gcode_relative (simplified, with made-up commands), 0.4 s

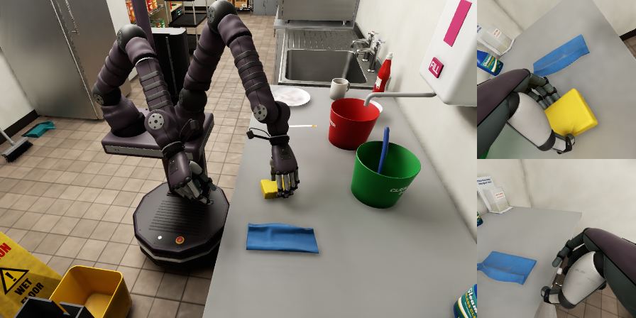R 532 383 118, -1 64 -77, 100 8 6, 23, tips 15 14 140, 15 69 141, 6 35 80, -9 32 70, -22 32 62. L 381 571 26, 0 0 -100, -94 -35 0, 61, tips 15 -4 140, 21 -79 141, 4 -80 140, -13 -78 136, -28 -80 121. Camera 1064 563 706, -76 -14 -64, -16 99 -2

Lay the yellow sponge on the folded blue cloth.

T1 G91 G1 X0.0 Y0.0 Z0.0 A0.0 B0.0 C0.0 S23.0
T2 G91 G1 X0.2 Y0.5 Z0.2 A0.0 B0.0 C0.0 S52.1
T2 M100 (thumb) 0.0 -4.6 0.2
T2 M100 (index) 0.0 0.8 0.1
T2 M100 (middle) 0.0 -0.1 0.0
T2 M100 (ring) 0.0 3.8 0.0
T2 M100 (little) 0.0 4.3 0.0
